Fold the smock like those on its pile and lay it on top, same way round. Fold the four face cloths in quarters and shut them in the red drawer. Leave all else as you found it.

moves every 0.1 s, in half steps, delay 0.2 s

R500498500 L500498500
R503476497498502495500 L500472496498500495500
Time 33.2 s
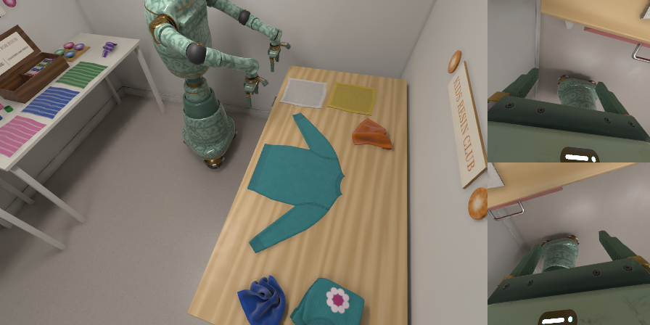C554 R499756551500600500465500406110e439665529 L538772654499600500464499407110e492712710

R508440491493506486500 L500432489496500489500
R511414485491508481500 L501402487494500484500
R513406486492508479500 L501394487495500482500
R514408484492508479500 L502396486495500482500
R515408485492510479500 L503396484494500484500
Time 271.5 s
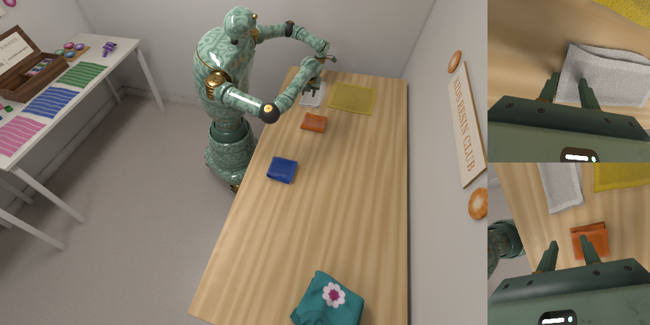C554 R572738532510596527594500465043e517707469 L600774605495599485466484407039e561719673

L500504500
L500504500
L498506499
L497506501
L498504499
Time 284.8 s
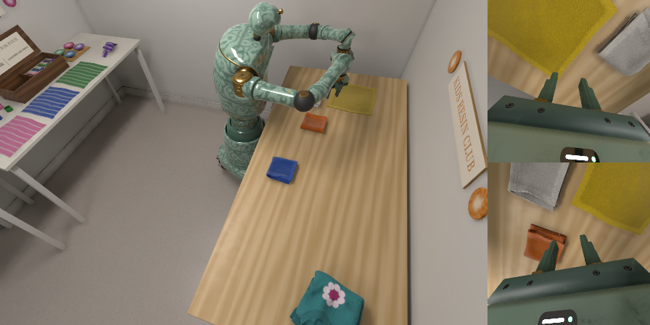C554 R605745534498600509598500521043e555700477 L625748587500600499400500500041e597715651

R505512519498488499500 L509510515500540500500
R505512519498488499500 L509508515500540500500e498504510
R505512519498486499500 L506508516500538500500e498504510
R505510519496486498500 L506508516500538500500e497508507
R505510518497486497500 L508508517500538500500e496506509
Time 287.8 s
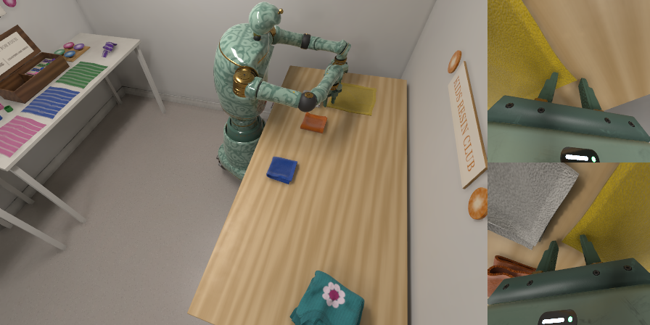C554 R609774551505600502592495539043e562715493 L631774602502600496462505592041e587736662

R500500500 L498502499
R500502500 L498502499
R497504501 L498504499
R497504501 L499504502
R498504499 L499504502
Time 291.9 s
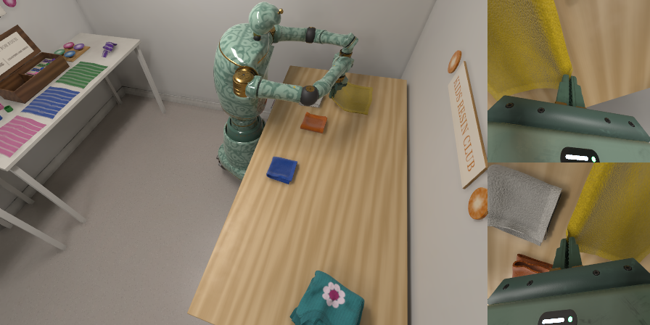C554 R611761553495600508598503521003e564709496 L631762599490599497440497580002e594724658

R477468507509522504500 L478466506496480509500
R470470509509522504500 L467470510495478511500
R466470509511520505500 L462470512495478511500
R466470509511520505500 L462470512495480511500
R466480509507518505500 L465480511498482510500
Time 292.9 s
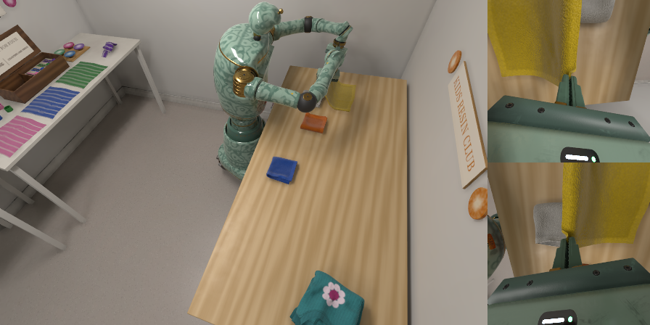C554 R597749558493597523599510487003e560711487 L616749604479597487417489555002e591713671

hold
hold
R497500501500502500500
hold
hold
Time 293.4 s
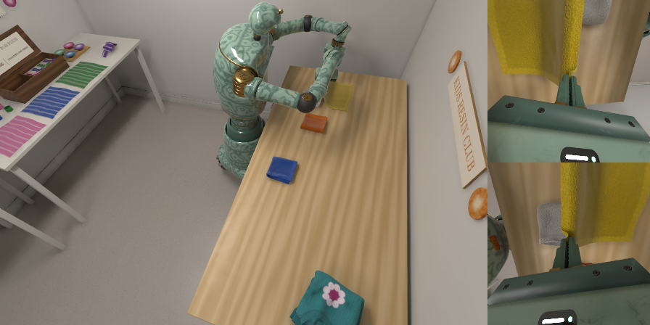C554 R595749558492597523598511485003e560711487 L615749604478597488416488553002e590712672

hold
R517504492501510503500 L518504493500490500500
R536508483501518503500 L538508484500482500500
R544512480501522503500 L548510480500478500500
R543512482501522503500 L547510481500478500500
R540514483501518503500 L543512482501480503500
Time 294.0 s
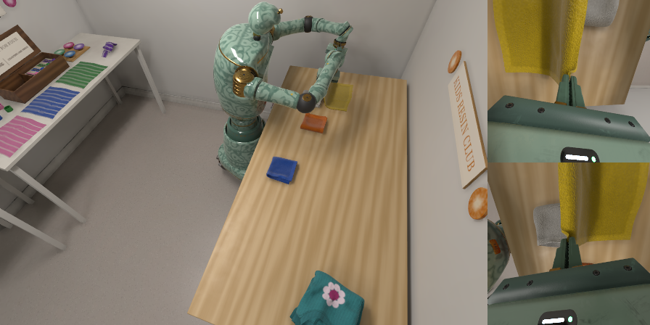C554 R599750557493597525597513479003e560712487 L618750603478597486413487548002e591713670

R538516482502516505500 L542516484502484505500e516512459
R538518482503514508500 L540518483504486506500
R538518484503514508500 L540520485504486506500
R536518483502514505500 L540518485504486506500
R535518485502514505500 L538518484503486508500
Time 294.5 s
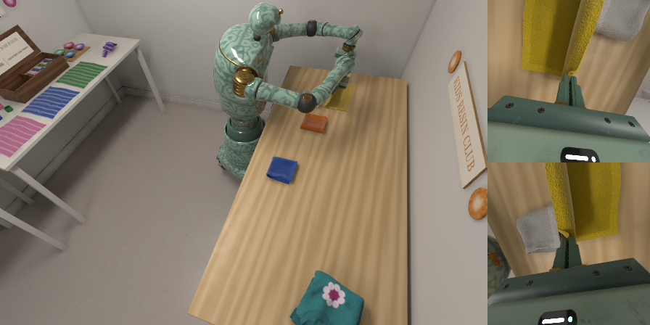C554 R610754552492596528591518464003e561713489 L630754597476596484407483533002e595715659

R532522486501512507500 L532520486504486506500
R527524488501510507500 L529524489505488504500
R524526491499510506500 L526524490504490502500
R525526489499510506500 L525524489505492502500
R525526489499510506500 L525524489505492504500
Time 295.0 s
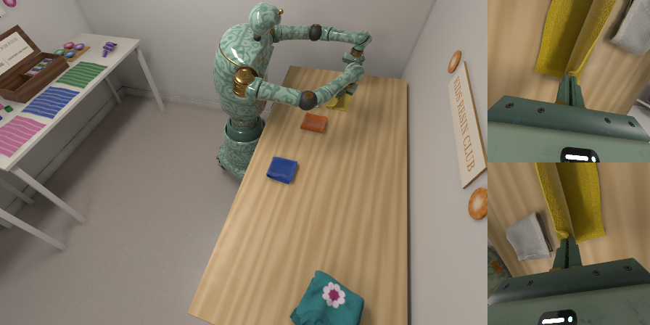C554 R619760548488594531585525455003e563714495 L640760593471594484406475521002e598715647

R522526490498510504500 L524526491505490504500
R517528492498508504500 L518528493504492502500
R513530495498506504500 L514530493504494502500
R512530497500506504500 L513530495504494502500
R511528496500506504500 L512528497504492502500
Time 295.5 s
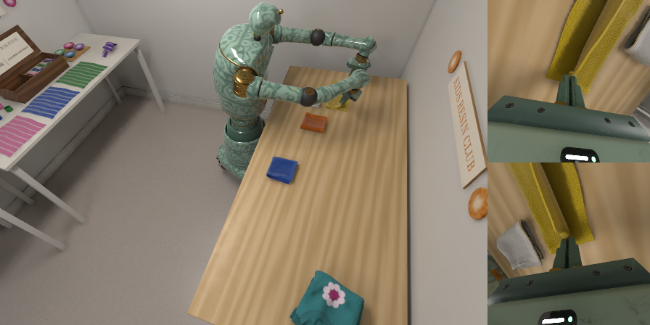C554 R625768545486594532580529448003e565715503 L646767590469594485405471513002e599716634

R505518498498504504500 L507516499
hold
hold
hold
R500496500500500500511 L498498499502500501511
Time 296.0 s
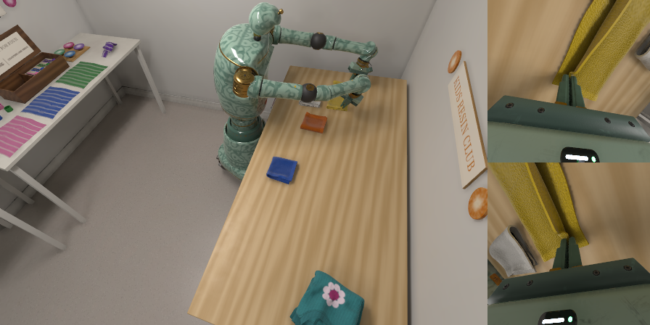C554 R627773545484593532577532445003e566716510 L648773589468594486405469509002e598715624

R500494500500500500525 L499494502502500501526
R501486498 L502486501
R501474494500500500512 L503474503500500500512
R498454490 L504454506
R493442486 L503442512501498498500
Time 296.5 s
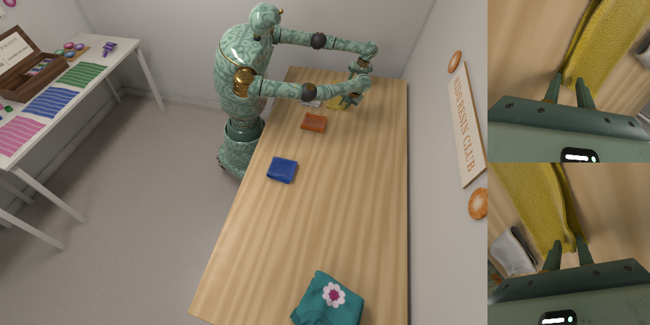C554 R627772544484594532577532445028e566715510 L648772590468594487405469508028e598714622

R488448482496496494500 L498452510504486495500
R484464482493490490500 L490472509508474491500
R482474481491488490500 L485486504511468490500
R482474481490488489500 L486486503511468490500
R483474479490488487500 L486486503511468490500
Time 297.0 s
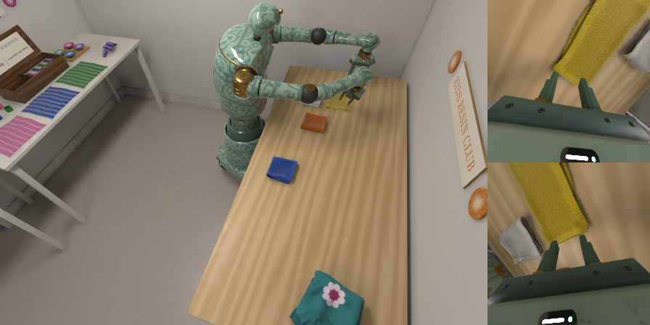C554 R626761541487595529580527446040e565710501 L649761592473595487404473498040e599712633

R485474480492488488500 L488484503509468489500
R484474482491488490500 L487484505509468489500
R484474482490488489500 L487486505511468490500
R482474481490486489500 L487484505511468490500
R482472481491486490500e488490473 L488484503511468490500
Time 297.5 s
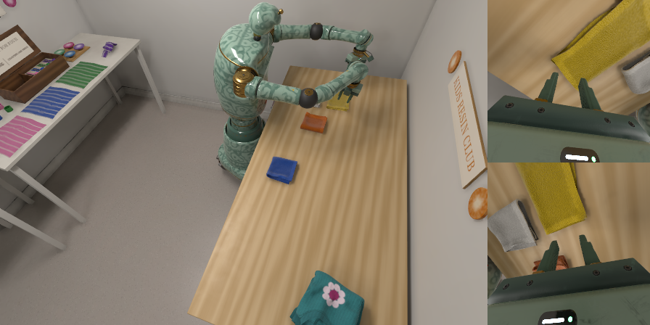C554 R622754535495598519588514454040e562707490 L646757593487599491407485468040e599712646

R484474482491488490500 L487484505511468490500
R484476482491490490500 L487484505511468490500
R482474481500492491500 L489492504507466494500
R481476479509496495500 L491500500501466498500
R481478479512500497500 L493504501500466500500
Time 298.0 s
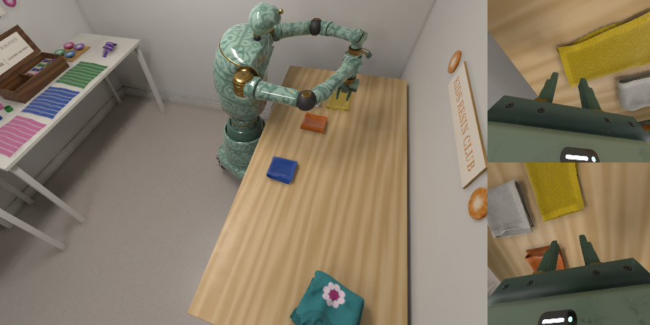C554 R618747530503599511593501464040e558704482 L642754594499600499420499440040e598707651

R483478479512500497500 L493504501500468500500
R481478479513500495500 L493504501500468500500
R481478479513500495500 L493504501500466500500
R481478479512500497500 L493504501500466500500
R484480482512500497500 L493504501500470500500
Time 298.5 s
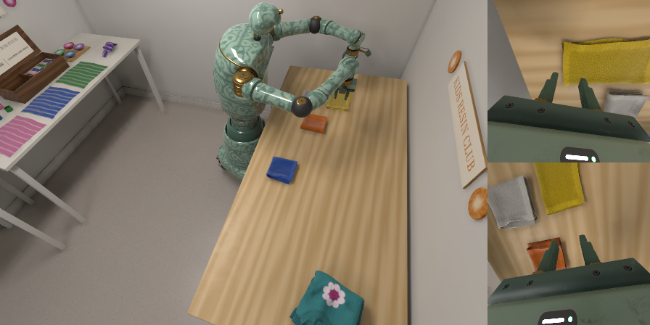C554 R613741525508598520594500465040e552705472 L641755594500600500442500419040e598706653

R490486489 L496502500500482500500
L498500499
hold
hold
L497518501492498503500
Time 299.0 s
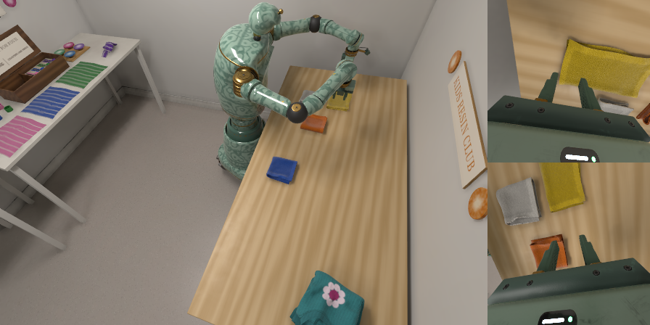C554 R610737521511595528594500465040e547706466 L640755594500600500460500408040e598705654

L497538503482496505500
L498546505480496506500
L497544503482496505500
L497540501488498503500
L498538499
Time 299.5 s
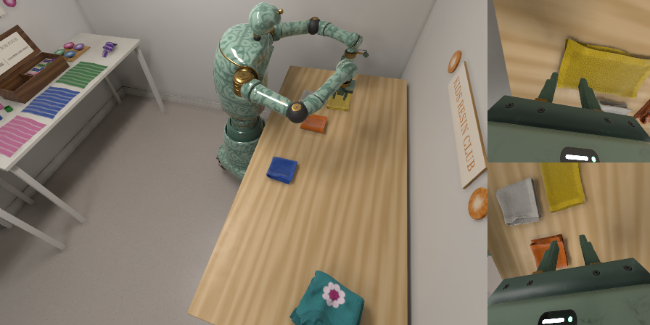C554 R610738521510595528594500465040e547706466 L639762595496600491462490408040e596710657

L500538500
L497536501
L497520501
hold
L500498500
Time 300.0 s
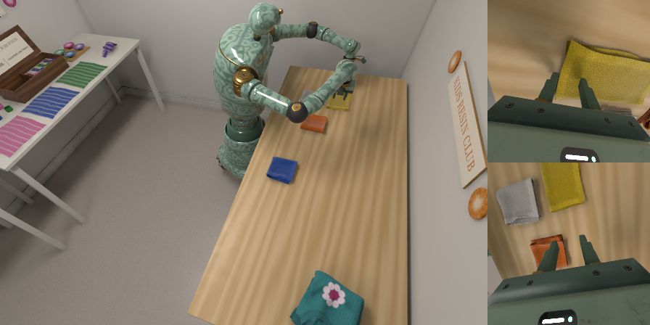C554 R610738521510595528594500465040e547706466 L639774595494599485464484408040e595717659

hold
hold
L498502499
L498504499
L500506500
L499504502
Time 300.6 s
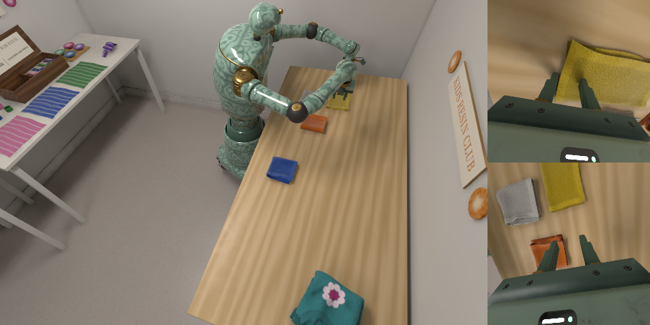C554 R610738521510595528594500465040e547706466 L639774595495599485464484408040e595718659

L497504501
L498506499
L500506500
L500506500
hold
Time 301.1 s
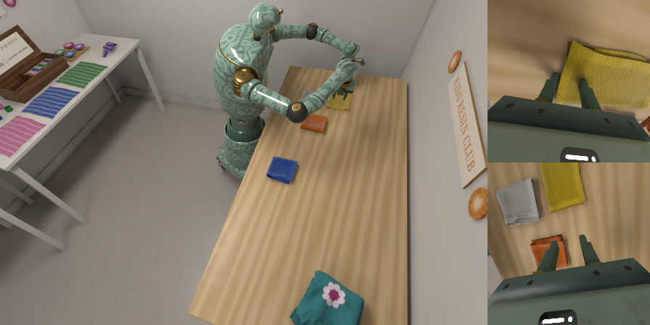C554 R610737521511595528594500465040e547706466 L639776595495599485464484408040e595718659

hold
R500500500
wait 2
L498504499500500500495
hold
L497504497500500500495
L498504495
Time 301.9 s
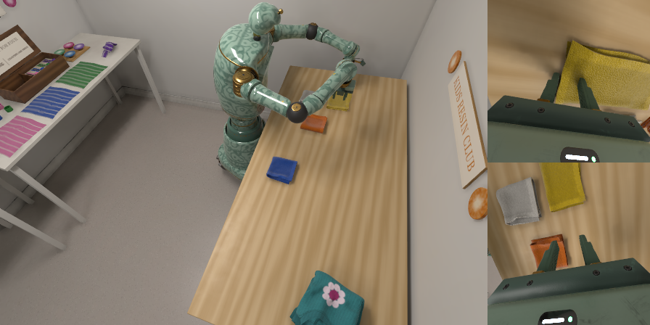C554 R610738521510595528594500465040e547706466 L639776595495599486464485408035e595718658

L496504494500500500495
L496504494
L497504497500500500496
L497504497
L497506497500500500495
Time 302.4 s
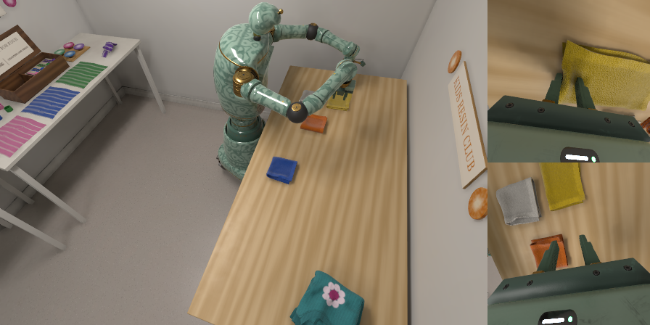C554 R610738521511595528594500465040e547706466 L639776594495599486464485408022e595718658

L496506494
L496504494500500500491
L496506494500500500491
L496506494500500500495
L495506491500500500495
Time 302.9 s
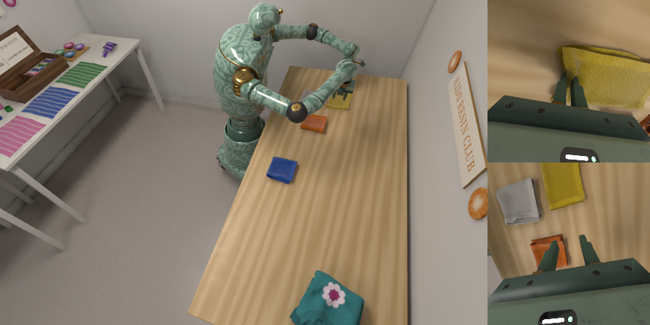C554 R610738521511595528594500465040e547706466 L638776592495599485464484408009e595719657

L495506491
L496506494
hold
hold
R497498492 L495482496502500501500
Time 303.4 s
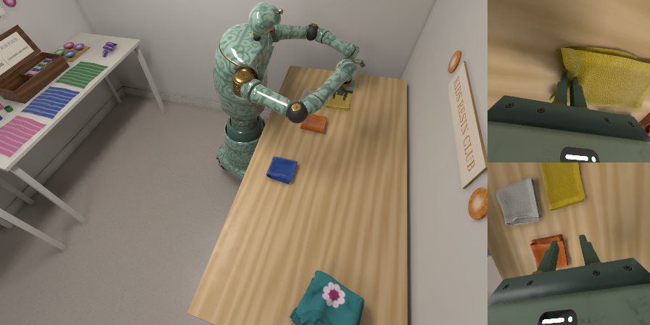C554 R610738521511595528594500465040e547706466 L638776591495599485464484408007e595719657

R491496485503500499500 L493460490504500500500
R489494480 L491448481508500497500
R488496482 L488446473511500496500
R488496482 L487450466513500495500
R488496482 L485454460515500496500
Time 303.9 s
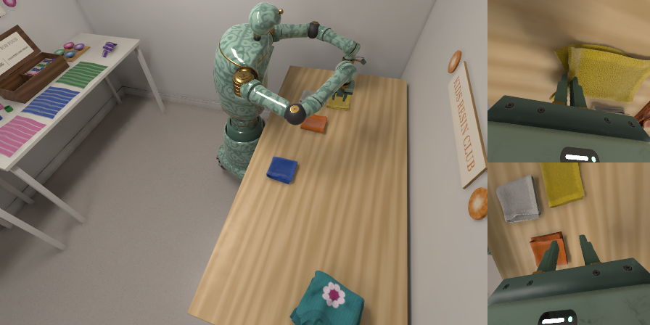C554 R608737518511595529594500465040e545706464 L636768588496599489464488408007e597715655

R488496482 L481460453518500495500
R490496483503500499500 L479466449520500494500
R490496483 L478474445523500493500
R489496480 L477482442524500491500
R488494482 L476490439524500491500
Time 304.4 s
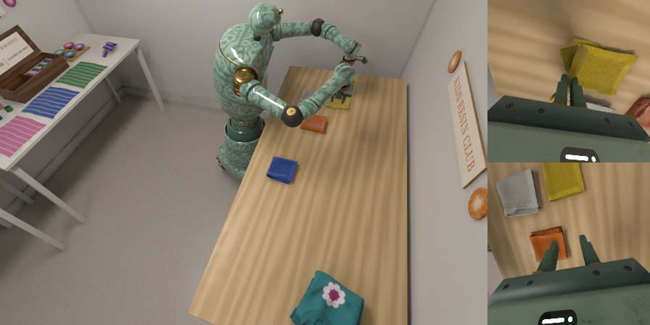C554 R606736513511595530594500465040e541706461 L632757576501600504463505407007e600705642

R488494482 L475498441523500493500
R490496483503500499500 L477506444523500493500
R490496483 L480512450521500492500
L488510468
R496498498 L494504489503500497500
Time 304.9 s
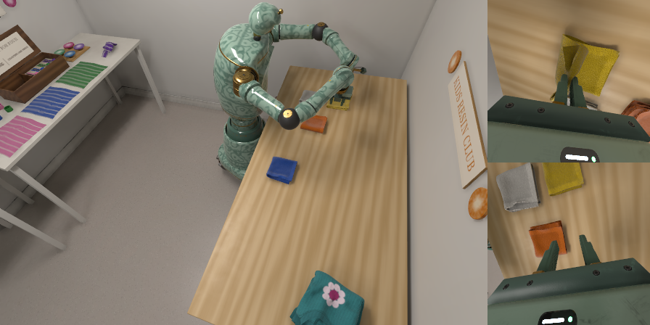C554 R603735508512594531594500465040e537706457 L625757561508596525464527410006e598699618

hold
L499498502
hold
hold
R495498491500498500500 L495510491506502496500
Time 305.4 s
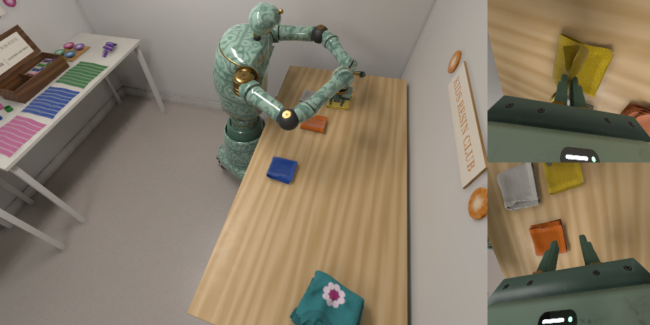C554 R603735507512594531594500465040e536706456 L624758558510595528465530411006e596699612

R492496483 L490522478513502495500
R487496479 L488532473513500495500
R488496482 L489540475511500494500
R489494484 L492546483509500495500
R489494484 L494546489
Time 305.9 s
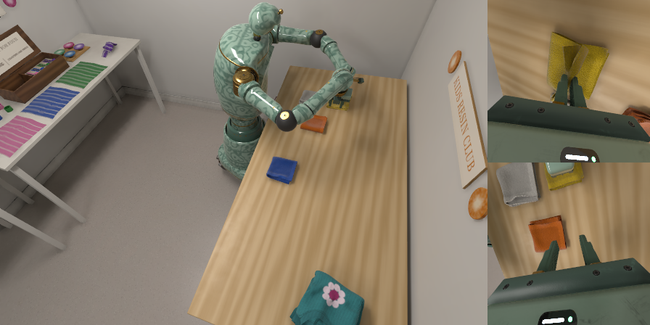C554 R601735504512594531594500465040e534706455 L623763553513593535466537414006e594701604

R493496490503500499500 L496528494
R497498497 L498510499
R498500499500500500500
hold
hold
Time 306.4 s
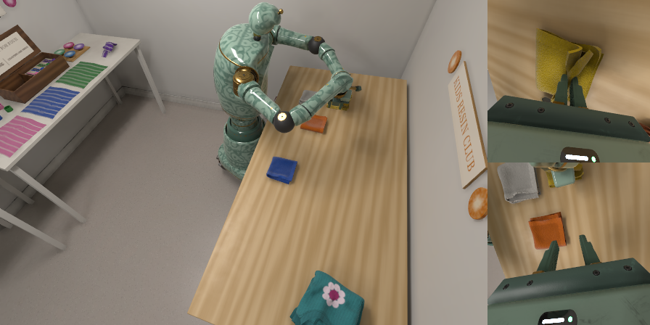C554 R600734501512594532594500465040e532706453 L622771551514592538466540415006e591707599

R499498502 L498496499495500502514
L498494495487500505528
L495490487479500508500
L492486479474500510500
L491486476474500508500
L491490476477500507500
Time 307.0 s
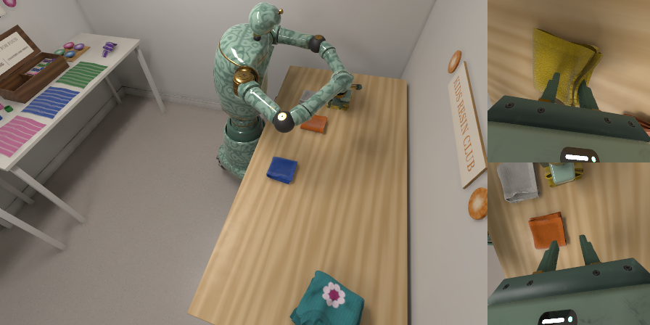C554 R600734501512594532594500465040e532706453 L621770550511595529465531412034e593707602

L489492475482500507500
L490490478482500507504
L492480483484500506500
L495470491488500503500
L496464494489500504500
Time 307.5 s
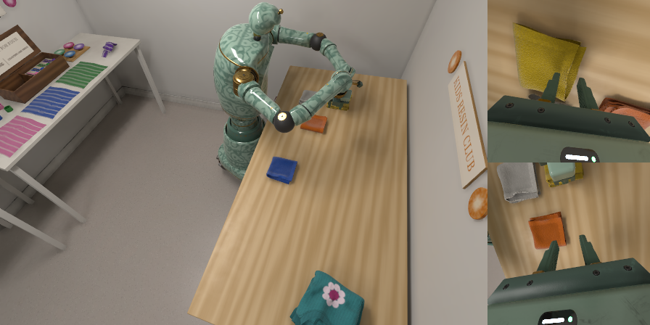C554 R600734501512594532594500465040e532706453 L619767543504599510463511408039e595707608

L497464497489500504500
L502464510
L507462523497500501503
L509460530
L510458533
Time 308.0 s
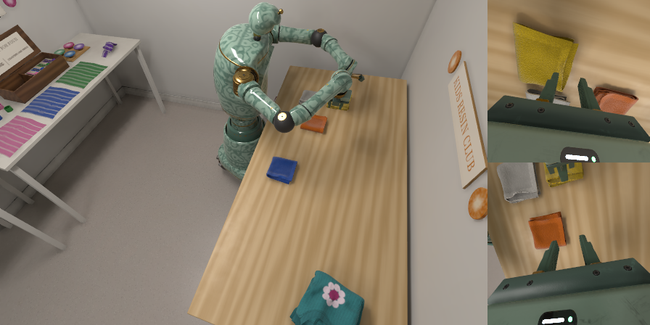C554 R600734501512594532594500465040e532706453 L618758543500600501463501407038e597704612

L510460533
L510464528
L505476518
L501490507
hold
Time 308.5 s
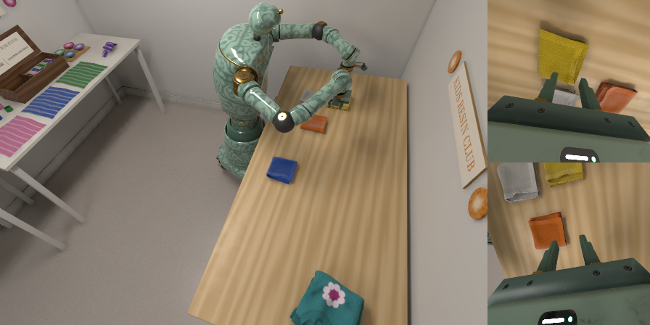C554 R600734501512594532594500465040e532706453 L621748551500600500463500407041e598698620

hold
hold
hold
B500498500
B500492499
B499484497
